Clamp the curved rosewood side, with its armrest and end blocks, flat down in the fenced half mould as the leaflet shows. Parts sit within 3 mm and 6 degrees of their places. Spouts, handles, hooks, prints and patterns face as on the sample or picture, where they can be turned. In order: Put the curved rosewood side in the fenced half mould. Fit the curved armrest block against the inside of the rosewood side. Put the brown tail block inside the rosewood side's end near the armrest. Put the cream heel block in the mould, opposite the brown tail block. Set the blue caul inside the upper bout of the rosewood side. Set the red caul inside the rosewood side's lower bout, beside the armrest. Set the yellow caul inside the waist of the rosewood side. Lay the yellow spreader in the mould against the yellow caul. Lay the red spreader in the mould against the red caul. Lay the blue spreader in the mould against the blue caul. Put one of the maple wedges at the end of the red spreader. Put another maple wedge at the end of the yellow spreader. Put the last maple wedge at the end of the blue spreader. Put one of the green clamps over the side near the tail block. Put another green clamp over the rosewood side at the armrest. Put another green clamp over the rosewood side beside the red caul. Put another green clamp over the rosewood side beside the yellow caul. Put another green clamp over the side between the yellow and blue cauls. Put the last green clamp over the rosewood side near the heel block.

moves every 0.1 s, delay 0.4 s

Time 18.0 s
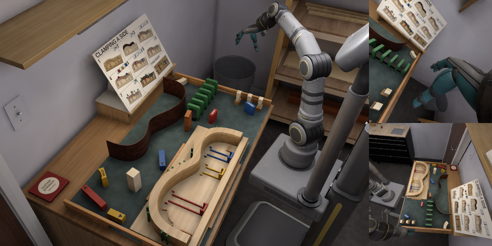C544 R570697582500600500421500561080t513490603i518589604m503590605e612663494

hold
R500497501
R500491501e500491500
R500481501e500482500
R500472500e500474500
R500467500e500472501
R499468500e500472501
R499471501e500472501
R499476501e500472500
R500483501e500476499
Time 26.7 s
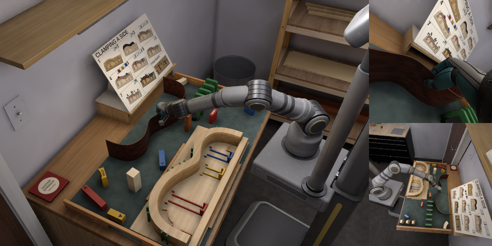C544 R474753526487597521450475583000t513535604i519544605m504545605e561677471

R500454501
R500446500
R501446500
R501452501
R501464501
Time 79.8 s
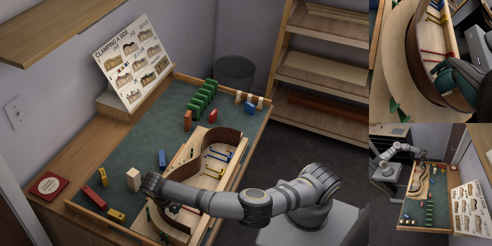C544 R486763411475596490590527533016t512520604i513561605m506537553e545695375

R500489501t500496500
R501485501500498500500
R502483501501497501500t500493500i500502500m500500501
R504486501502493502500t500486500i500507500m500499505
R505488502504490504500t501479499i500513500m500499506
R506491503506485505500t501476499i500513500m500499506
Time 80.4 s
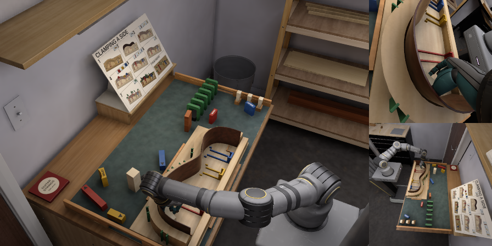C544 R486760411474596489590528533018t512519604i513561605m506537553e546693375

R506493502507482506500t500477498i499509500m500500505e519495476
R505494501508479507500t500480497e522494475
R504496501508478508500e524494475
R504497501509477508500t499484497
R503498501509477508500t499487497
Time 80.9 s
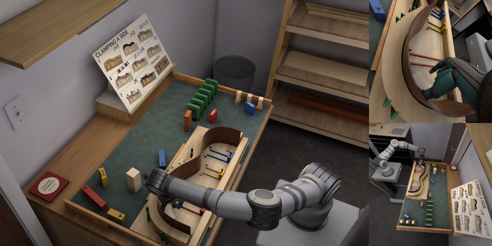C544 R488756412471595491583530547038t514505605i513575606m506536560e551689369

R503499500509477508500t498489497
R503500500509477508500t498492497
R503500501509477508500
R502501501509477508500t499498499
R502501502509478508500t501501499
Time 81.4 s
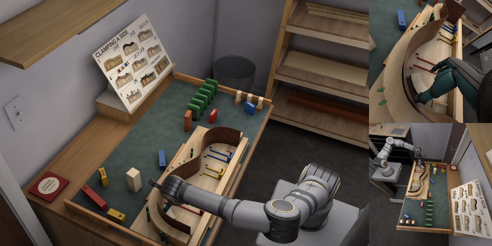C544 R490755413463593492560531573049t513495604i512577606m506536562e561687360

R502502502509478508500t500507501
R502501502509478508500t500509502
R501501501509478508500t500508502
R501501501509478508500
R501502501509478508500
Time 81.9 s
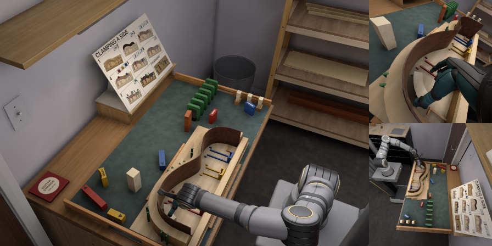C544 R490755413456589490530526592050t513493602i512577606m506536562e570683354

R501502502509478508500
R500502502508478508500
R500502502508479507500
R500501502507481507500
R500501501507484506500
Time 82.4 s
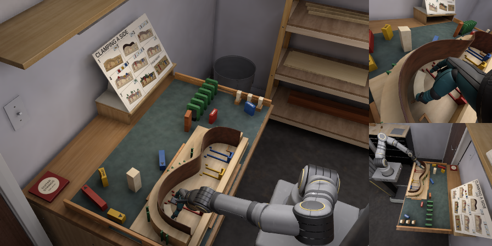C544 R491756413450585486497515599043t513501604i512577606m506536562e575676356

R499499500505486506500
R499499500504490504500
R499499501502493503500
R499499501501496502500
hold
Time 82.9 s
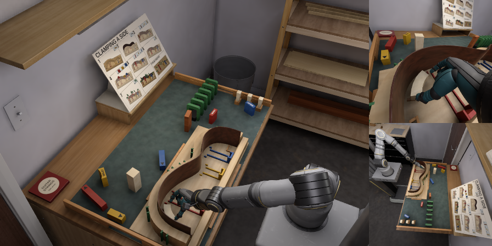C544 R491757413446582481471503596043t513501604i512577606m506536562e572662371

hold
R501500501500499500500
hold
hold
hold
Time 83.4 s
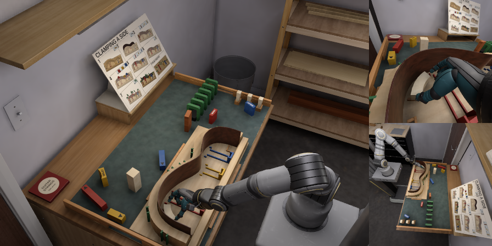C544 R490756413445581479465500594043t513501604i512577606m506536562e571659376

R499502501
R499505502500499500500
R499511502500498500500
R500516502499497500500
R499517501
R499514501
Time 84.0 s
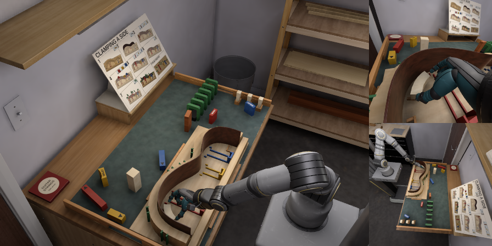C544 R490757413445581479464500593043t513501604i512577606m506536562e571659377

R497509500500500500500
R495504499
R494501498
R494500498500501500500
R495499498
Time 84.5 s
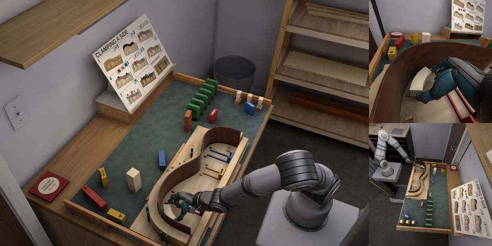C544 R490762413446581477461500592043t513501604i512577606m506536562e566661379

R495499498
R494499499500502500500
R494500499
R494500498500502500500
R494499499
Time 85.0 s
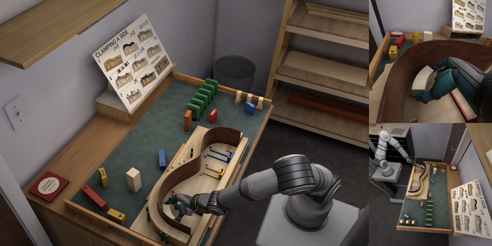C544 R488763412446581478462500593043t513501604i512577606m506536562e565663377

R494500499
R494500499
R495500498
R496499498t500501501
R497500499
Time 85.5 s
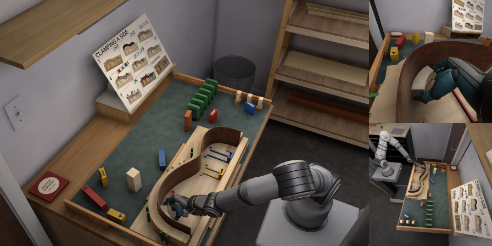C544 R485763411445581479464500593043t513501604i512577606m506536562e565665375

R497501501t501503500
R498502501t501509501i501492501m500500499
R500502501t501515500i501486501m500500497
R501503501t502518500i502484500
R501503501t501513500i501488500
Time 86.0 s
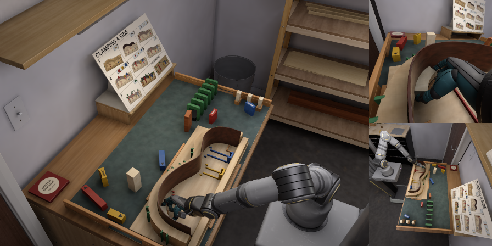C544 R483763410445581479464500593045t512500605i512578605m506536562e564666374

R503503502t500503500i500496500m500500501
R504502503t500498500i500501500m500500502
R507500504t500498500i500502500
R508499504t500498500
R508498504
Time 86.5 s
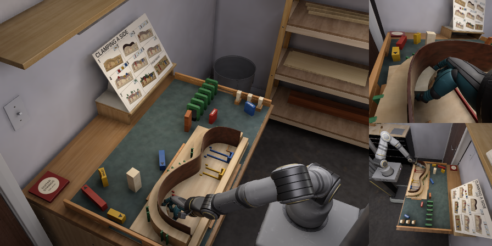C544 R484764410445581479464500593042t512502605i512577605m506536559e564666374

R506498504i500501500m500500501
R504499503t501499500i500501500
R502499502
hold
hold
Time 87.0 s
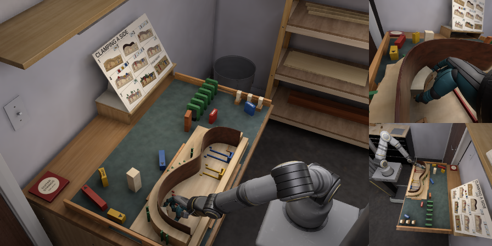C544 R486764411445581479464500593046t512499604i512579605m506536561e564665375

hold
R500496501
R500491501t500503500i500497500
R500481501
R500470501t500508501i500492501m500500499
R501458501t500501500i500499500m500500501
R501450501t500505500i500495500m499500500
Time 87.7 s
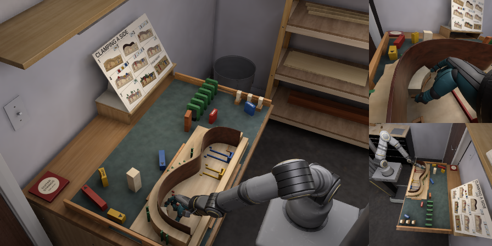C544 R487763412445581479464500593047t513498604i512580605m506536562e565664376

R500448502t500499500i500501500m500500501
R500450504500501500500t500503500i501496500m500500499
R501459512500502499500t500498500i500502500m500501500
R503468523501504498500
R505479539501507497500m500500501
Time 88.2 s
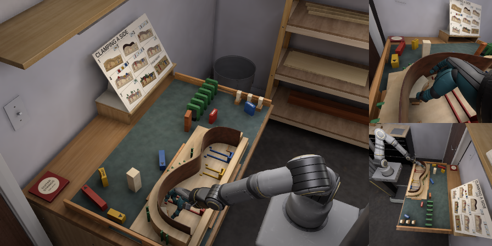C544 R487749412445581479464500593038t513504605i512574606m505536562e577658374

R507488552502509496500
R509496562502511495500
R510501567502512494500
R511503570501513493500
R511504571501513493500
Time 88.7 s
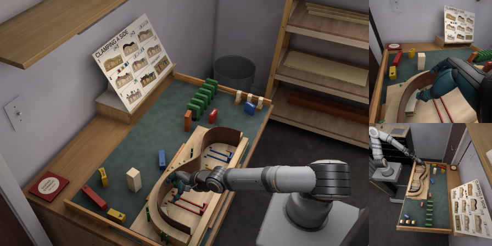C544 R488734420446583482469500595040t513503605i512575606m505537562e582657371

R511504571501513493500
R511504571501512493500
R510504571501512493500
R510504571501512494500
R510504571500512494500
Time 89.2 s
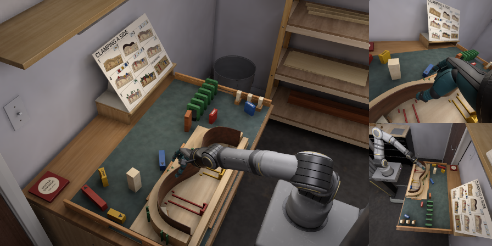C544 R493735447452587492486501599040t513503605i512575606m505537563e570658379

R511504570500512494500
R511504571500513493500
R511504571500513493500
R510504571500513493500
R510504570499512494500
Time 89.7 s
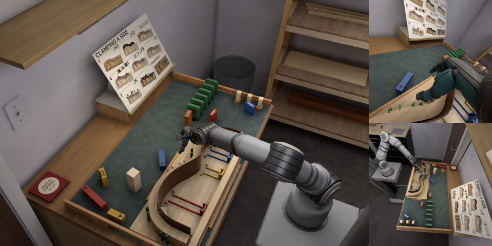C544 R497737476460592501503500600040t513503605i512575606m505537563e556664392

R510504567499511494500e480535549
R510503563499511495500
R509503555499509495500
R507502545499508496500
R505502531
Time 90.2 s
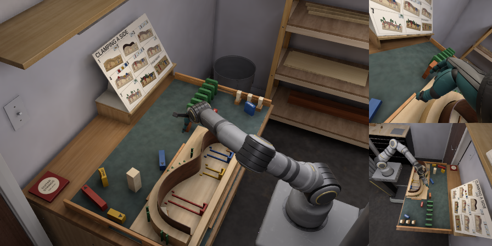C544 R501739505470595506520500598040t513503605i512575606m505537563e545677410

R503501520500504499500
R502500511
hold
hold
hold
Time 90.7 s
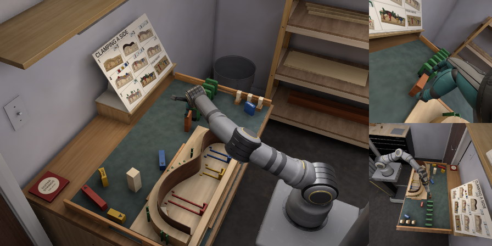C544 R505740525477597507532500595040t513503605i512575606m505537563e543687426

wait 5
R500500500
hold
hold
R500502500t500503500i500497500
R500505500m500500499
R500512500t500501500i501500500
R500518499i501500500
R500522499t500505500i500495500m500500499
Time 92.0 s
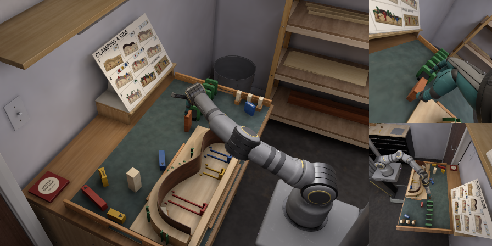C544 R505740527477597508533500594040t513503605i512575606m505537563e543688427

R500522500t500499500i500501500m500500501
R500518500t500504500i500496500m500500499
R500512501t500499500i500502500m500500501
R500506500
R501503500500500499500
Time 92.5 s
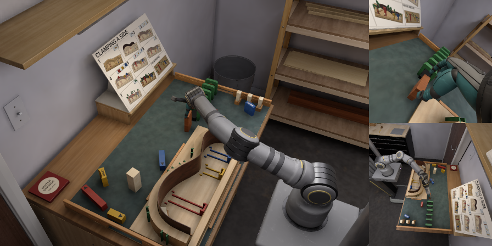C544 R505746527477597508533500594034t513506605i513571606m505537562e543690427

hold
hold
hold
Rt500501500i500499500
Rt500503500i500497500
